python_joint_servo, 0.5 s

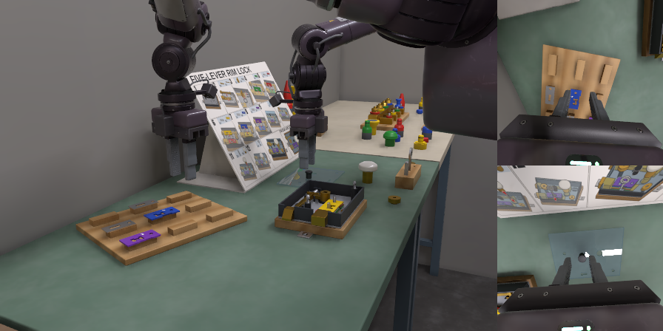R joints 96 19 -112 79 -71 9 -53, 538 -95 897, 0 0 -100, 38 -92 0, 34. L joints 111 42 -124 90 -70 16 54, 529 261 950, 0 -1 -100, -99 -12 1, 35. Torso joints 746. Base. Camera -214 708 1208, 74 -61 -28, -64 -77 -2
right.servo_j([1.671, 0.339, -1.950, 1.379, -1.246, 0.152, -0.918])
right.gripper.move(0.034)
left.servo_j([1.940, 0.727, -2.165, 1.576, -1.223, 0.276, 0.938])
left.gripper.move(0.035)
torso.move(0.746)
base.move(0.000, 0.000, 0.000)

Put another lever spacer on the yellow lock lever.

right.servo_j([1.673, 0.342, -1.948, 1.384, -1.248, 0.152, -0.916])
left.servo_j([1.780, 0.592, -2.215, 1.092, -1.164, 0.385, 0.563])
